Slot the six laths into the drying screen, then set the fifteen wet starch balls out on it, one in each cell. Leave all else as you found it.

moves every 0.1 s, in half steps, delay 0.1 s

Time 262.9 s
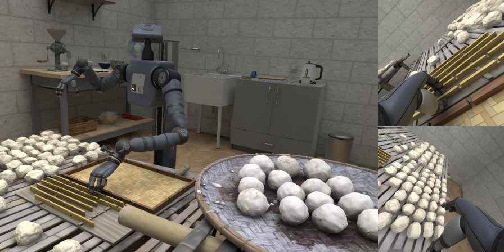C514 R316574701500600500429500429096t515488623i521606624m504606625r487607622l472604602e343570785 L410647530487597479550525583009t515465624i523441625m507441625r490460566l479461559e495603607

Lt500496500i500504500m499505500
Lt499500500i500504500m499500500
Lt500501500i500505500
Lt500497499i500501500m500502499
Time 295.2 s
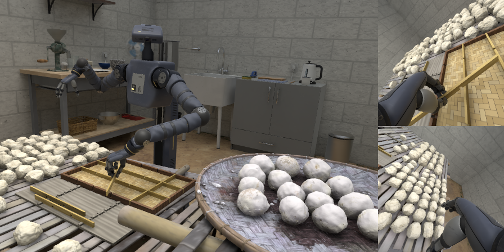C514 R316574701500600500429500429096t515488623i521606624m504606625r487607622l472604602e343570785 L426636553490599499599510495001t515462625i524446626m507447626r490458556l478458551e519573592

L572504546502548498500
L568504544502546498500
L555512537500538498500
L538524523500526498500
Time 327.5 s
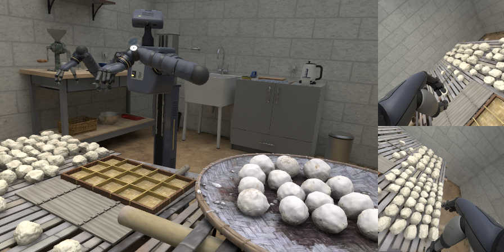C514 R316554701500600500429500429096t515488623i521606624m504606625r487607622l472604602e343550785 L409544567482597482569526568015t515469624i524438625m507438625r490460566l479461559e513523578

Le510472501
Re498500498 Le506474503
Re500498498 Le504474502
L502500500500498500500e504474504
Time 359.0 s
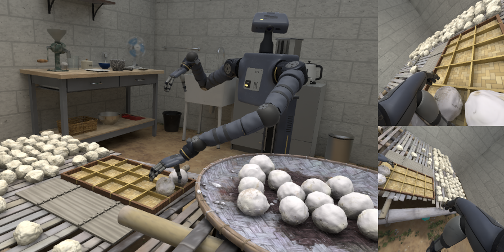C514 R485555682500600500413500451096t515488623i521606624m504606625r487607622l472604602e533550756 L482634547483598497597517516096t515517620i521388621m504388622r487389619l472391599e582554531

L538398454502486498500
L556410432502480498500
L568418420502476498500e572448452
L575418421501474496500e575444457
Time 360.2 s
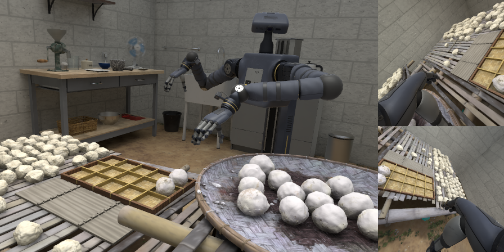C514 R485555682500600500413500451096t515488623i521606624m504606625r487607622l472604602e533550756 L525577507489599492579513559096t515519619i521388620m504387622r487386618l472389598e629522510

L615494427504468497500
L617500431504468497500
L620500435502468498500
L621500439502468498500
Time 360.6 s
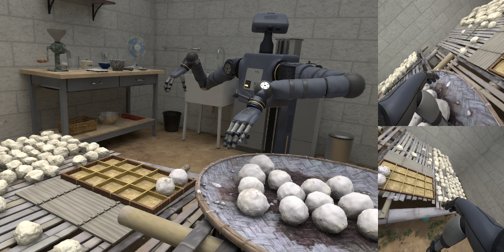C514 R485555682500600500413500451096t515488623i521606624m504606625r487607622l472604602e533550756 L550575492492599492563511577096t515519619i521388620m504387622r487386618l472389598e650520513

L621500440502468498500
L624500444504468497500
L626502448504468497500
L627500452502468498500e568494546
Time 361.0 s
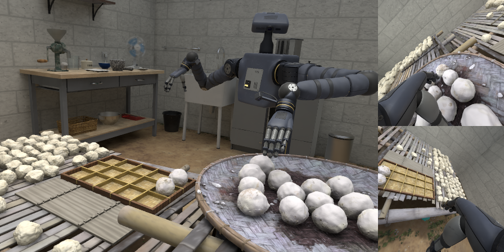C514 R485555682500600500413500451096t515488623i521606624m504606625r487607622l472604602e533550756 L576575479495600492543509590096t515519619i521388620m504387622r487386618l472389598e668517522

L628498455502468498500e564502549
L629500459504468497500e556496550
L627502464504468499500e550490550
L617506474502470500500e546494548
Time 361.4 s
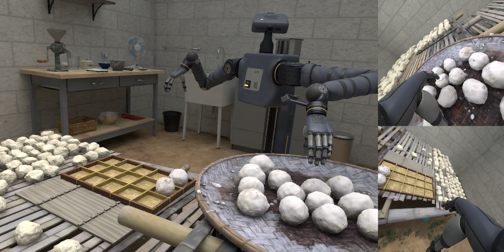C514 R485554682500600500413500451096t515488623i521606624m504606625r487607622l472604602e533550756 L604575469498600494520507598096t515519619i521388620m504387622r487386618l472389598e682516532

L596512482500476498500
L559524489500486498500
L528530495502494500500
L508520499
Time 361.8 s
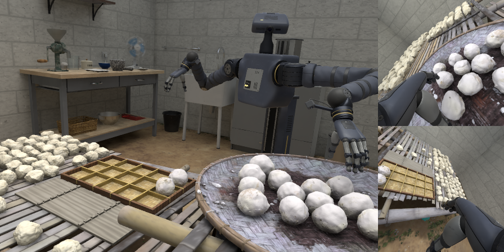C514 R485554683500600500413500451096t515488623i521606624m504606625r487607622l472604602e532550756 L625578465500600494503506600096t515519619i521388620m504387622r487386618l472389598e689515540

hold
hold
L496528501500506500500t500499501i500501501m500502501r500501501l500503502
L494560499500514500500t500490505i500509505m500511504r500510504l500513508
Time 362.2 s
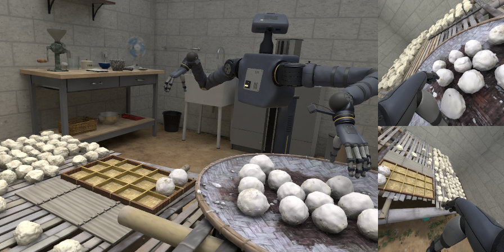C514 R485554682500600500413500451096t515488623i521606624m504606625r487607622l472604602e532550756 L626580465500600495502505600096t515519619i521388620m504387622r487386618l472389598e689515540

L496578499t500488505i500511505m500513503r500512504l500513508
L498580500498504500500t500488504i500514504m500512502r500511503
L500564500t500490501i500512501m500511500r500511501l500506503
L500542500500500500500i500507499m500512500r500512500l501510504e492512487
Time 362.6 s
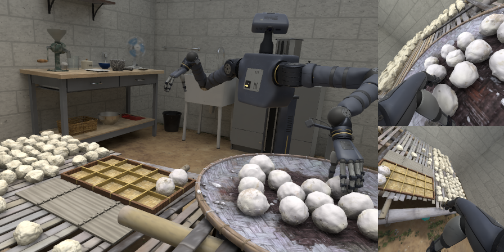C514 R485554682500600500413500451096t515488623i521606624m504606625r487607622l472604602e532550756 L625595464499600495509505599093t515508624i521401626m504399625r487397622l472402606e686515537

L503524504t500498500i500495499m500512500r500511500l501511503
Lt500496500m501513500r500511500l500510502
L500500500t500488500m500506500r500505500l500504500
Lm500501500r500505500l500502500
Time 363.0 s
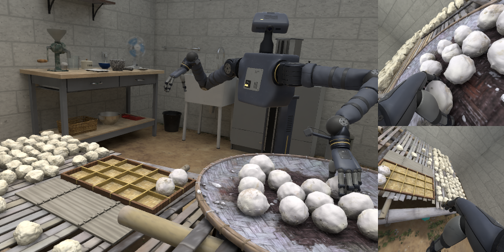C514 R485555682500600500413500451096t515488623i521606624m504606625r487607622l472604602e533550756 L625601464499600495509505599084t515503624i521397625m504410625r487411622l473414610e685517535

Lt500498500i500501500m500501500r500496500l500496500
Lt500495501i500505502m500505500r500497500l500494499
Lt500490501i500508502m500507500l500495499
Lt500486501i500507502
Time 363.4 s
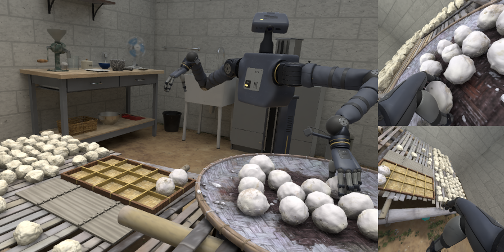C514 R485555682500600500413500451096t515488623i521606624m504606625r487607622l472604602e533550756 L625601464500600495509505599080t515499624i521398625m504410625r487412622l472412609e685517535

hold
hold
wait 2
L500498500
L500486500
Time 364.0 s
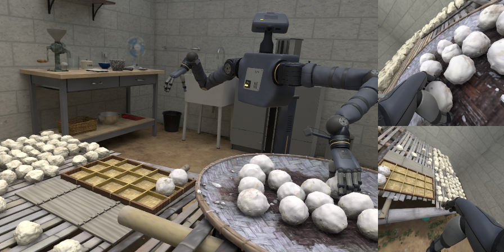C514 R485555682500600500413500451096t515488623i521606624m504606625r487607622l472604602e533550756 L625601464500600495509505599076t515496624i521400626m503411626r487411622l472410609e685517535

L500468500
L500436500
L500408502
L500396502
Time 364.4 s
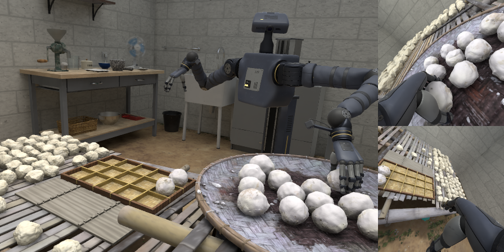C514 R485554682500600500413500451096t515488623i521606624m504606625r487607622l472604602e533550756 L625591464499600495509505600075t515496624i521401626m503411626r487411622l472410609e687516537

L498400500e514496518
L498418500e511500514
L500438500e505502507
L500466502
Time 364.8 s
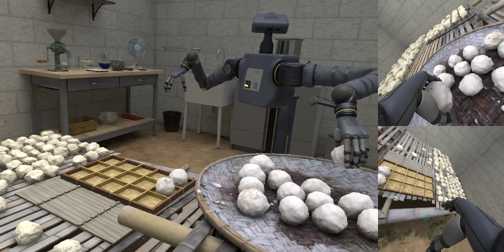C514 R485555682500600500413500451096t515488623i521606624m504606625r487607622l472604602e532550756 L625572464499600495509505599075t515496624i521401626m503411626r487411622l472410609e690514542

hold
L500498500
hold
hold
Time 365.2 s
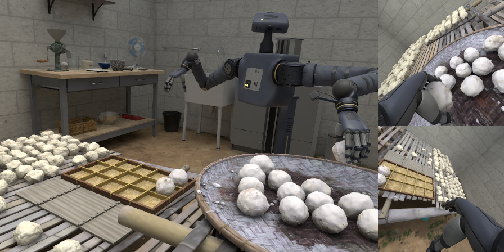C514 R485555682500600500413500451096t515488623i521606624m504606625r487607622l472604602e533550756 L625569464499600495509505599075t515496624i521401626m503411626r487411622l472410609e691514542

B499500493
B496500481
R500500502 B493500466
R501500504 L498496502 B491500453
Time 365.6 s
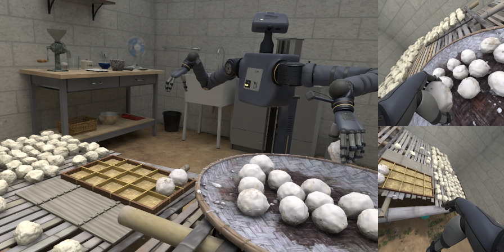C514 R487555687500600500411500454096t515488623i521606624m504606625r487607622l472604602e536550758 L619570464499600495512505599075t515496624i521401626m503411626r487411622l472410609e689514541

R501500504 L497496503 B489501442
R501500504 L496498501 B487501434
B486501429
B486501427
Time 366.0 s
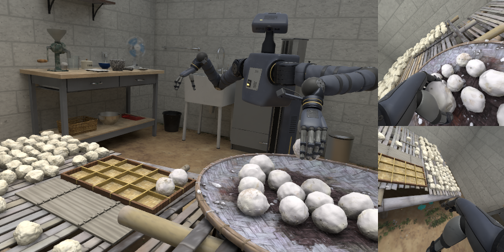C514 R501554712500600500404500471096t515488623i521606624m504606625r487607622l472604602e559551771 L590570469498600495530505595075t515496624i521401626m503411626r487411622l472410609e674514531

B486501426
L498498501 B486501427
B486501432
B488501439
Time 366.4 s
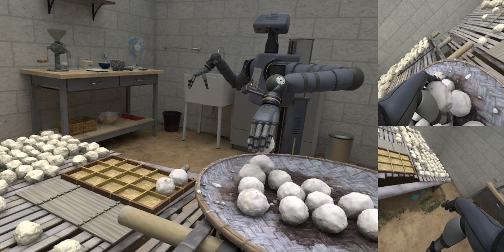C514 R523554737500600500400500493096t515488623i521606624m504606625r487607622l472604602e593551783 L556570481497600496550505586075t515496624i521401626m503411626r487411622l472410609e651514523

L503496500 B490501449
L502498499 B492500461
L501498499 B495500474
R499500499 L504498499 B498500487
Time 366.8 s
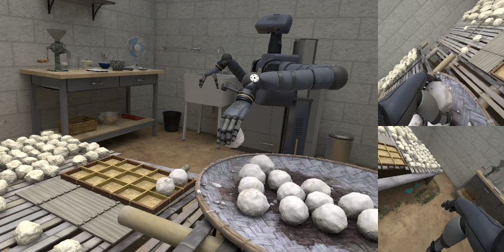C514 R540554751500600500400500507096t515488623i521606624m504606625r487607622l472604602e619551786 L537570492497600496562505578075t515496624i521401626m503411626r487411622l472410609e635514520

R497500497 L504498499 B505500499
B517500508
B532501514
B545501519
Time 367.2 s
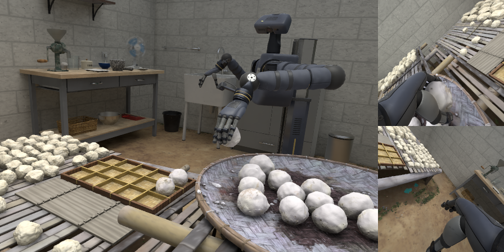C514 R536554751499600500400499507096t515488623i521606624m504606625r487607622l472604602e618550786 L534569492496600496562505579075t515496624i521401626m503411626r487411622l472410609e632514521

B554501522
R496502501 B558501523
B556501524
B550501522
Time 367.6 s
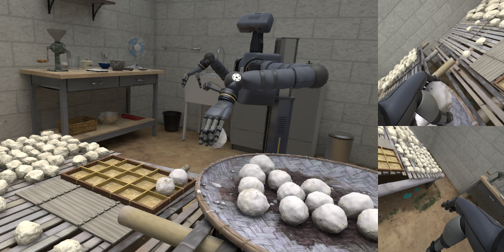C514 R505555745500600500400500500096t515488623i521606624m504606625r487607622l472604602e588550787 L521570487497600496556505582075t515496624i521401626m503411626r487411622l472410609e618514522

B540501517
L503496500 B526501511
B511500504
hold
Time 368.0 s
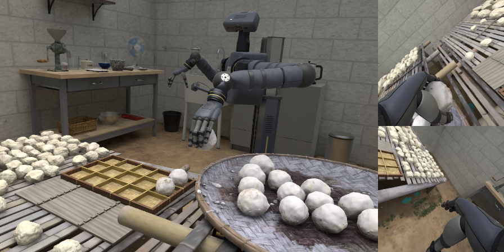C514 R485555740500600500400500495096t515488623i521606624m504606625r487607622l472604602e563550785 L513570483498600496552505585075t515496624i521401626m503411626r487411622l472410609e608514523

hold
hold
hold
L480510513498510501500
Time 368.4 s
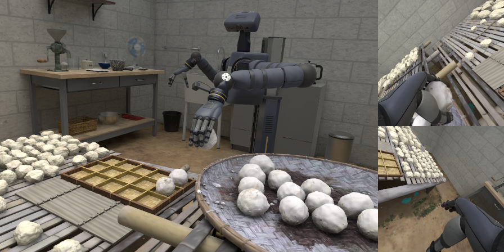C514 R486554741500600500400500496096t515488623i521606624m504606625r487607622l472604602e562550785 L513570483497600496553505585075t515496624i521401626m503411626r487411622l472410609e607514523

L462522529498520501500
L446542544496528501500
L435560550494532502500
L430576556495536504500
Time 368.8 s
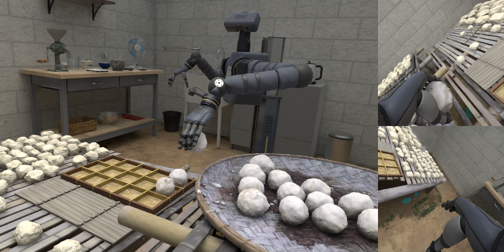C514 R486554741500600500400500496096t515488623i521606624m504606625r487607622l472604602e562550785 L504577490496600494565507575075t515496624i521401626m503411626r487411622l472410609e603514521

L433584557498536504500
L437588559498534504500
L438590560496534505500
R501500502 L436588561496536505500
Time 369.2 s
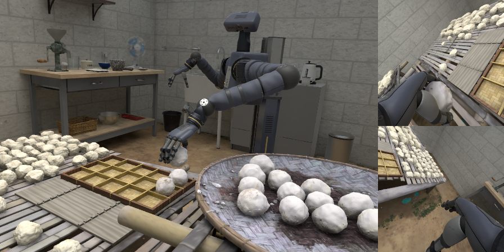C514 R486554741500600500400500496096t515488623i521606624m504606625r487607622l472604602e562550785 L490596502491599494583511555075t515496624i521401626m503411626r487411622l472410609e590516517

L436586561498536504500
L436582564499536506500
L435578567498538507500
L448580560498534507500
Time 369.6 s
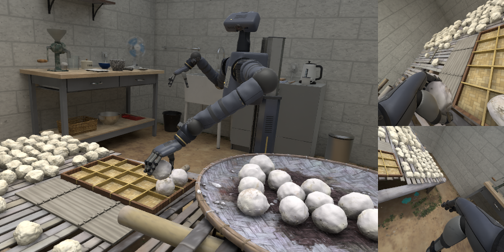C514 R486554741500600500400500496096t515488623i521606624m504606625r487607622l472604602e562550785 L475615516486599495594515531075t515496624i521401626m503411626r487411622l472410609e570520515

L462584546498524504500
L479586526500512503500
L492586509e456554518
L500574500500502500500
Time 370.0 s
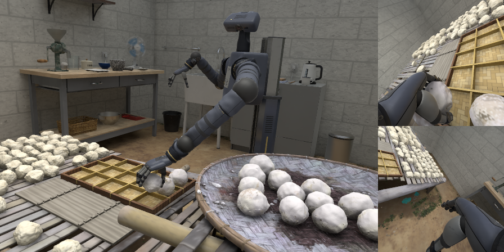C514 R486554741500600500400500496096t515488623i521606624m504606625r487607622l472604602e562550785 L468634525483599497597517516075t515496624i521401626m503411626r487411622l472410609e554530517

L500558500
L502542499
L502530499498498501500
L499514498
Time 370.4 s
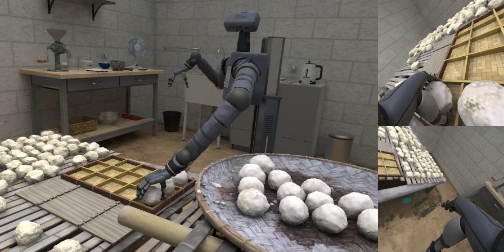C514 R486554741500600500400500496096t515488623i521606624m504606625r487607622l472604602e562550785 L468646525483599498597517515075t515496624i521401626m503411626r487411622l472410609e549540521

hold
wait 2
Lt500492500i499503500m501504499r500498500l500498500
L497494500t500504500i500497498m501494499r500490500l500491497
L497474500t500516498i500491496m500482498r500485498l500486493
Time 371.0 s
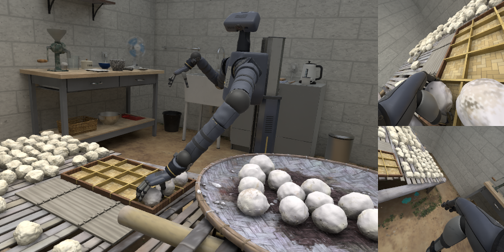C514 R486554741500600500400500496096t515488623i521606624m504606625r487607622l472604602e562550785 L468647524483599497597517515075t515496624i521401626m504411626r487411622l472409608e549542521

L497450500t500519497i500489496m500479498r500482497l499484491
L500422500t500516496i500489495m500484498
L503404498500498500500t500508497r500492499l499492495
L515396483500490500500t500502499m500498499l499494496
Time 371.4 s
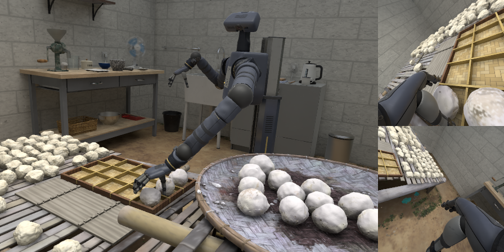C514 R486554741500600500400500496096t515488623i521606624m504606625r487607622l472604602e562550785 L467637524483598497597517515096t515515622i521395624m504391624r487392619l472395602e551534519

L531398468502480499500i500496498l499496498
L552410450503466498500l500498499
L569422435503456498500
L573424431500452497500l500501501
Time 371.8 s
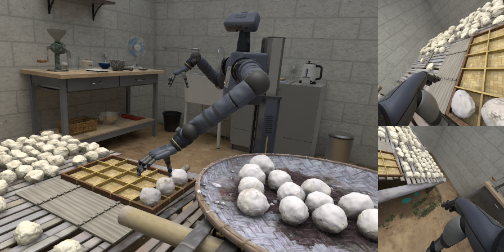C514 R486555741500600500400500496096t515488623i521606624m504606625r487607622l472604602e562550785 L474616518484599495594517530096t515517621i521394624m504389623r487389619l471391599e566522515

L574418436500454497500l500501500e597484509
L573412441502454499500l500499500e597490512
L575410443502454499500e590494519
L575412443500454497500e580496519
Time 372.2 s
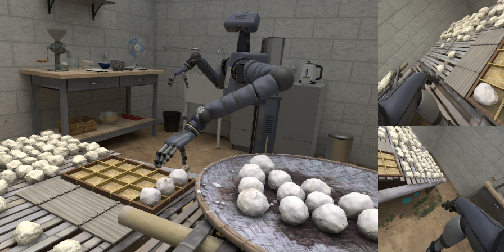C514 R486555741500600500400500496096t515488623i521606624m504606625r487607622l472604602e562550785 L490598503488599491578515561096t515517621i521394624m504389623r487389619l472393600e587518516

L579418442502452496500e569496521
L585426443503450498500
L589440442502448499500l500501500
L592462442502448499500
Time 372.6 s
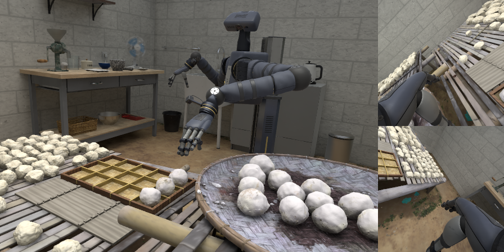C514 R486554741500600500400500496096t515488623i521606624m504606625r487607622l472604602e563550785 L508580491493599489551513585096t515517621i521394624m504389623r487389619l472391599e603517521

L593482444502448499500
L594494446502448499500
L596498447502446499500l500500501e524502515
L598498450502446499500e528506517
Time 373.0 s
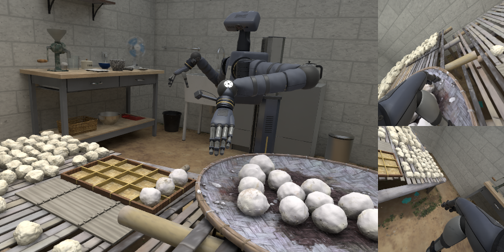C514 R486554741500600500400500496096t515488623i521606624m504606625r487607622l472604602e563550785 L529575479498599489515511598096t515517621i521394624m504389623r487389619l472392599e612515526

L599498455502448499500
L600500456502448499500
L600500459502448499500
L602500462503448500500l500499499e516506511
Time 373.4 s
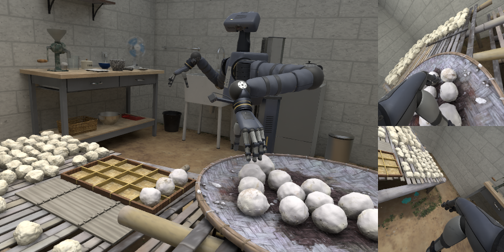C514 R486554741500600500400500496096t515488623i521606624m504606625r487607622l472604602e562550785 L550575469502600491475509596096t515517621i521394624m504389623r487389619l472392600e618516529

L603500464503448500500
L605500470503448500500
L605500473500448500500
L606500477500448500500l500498499
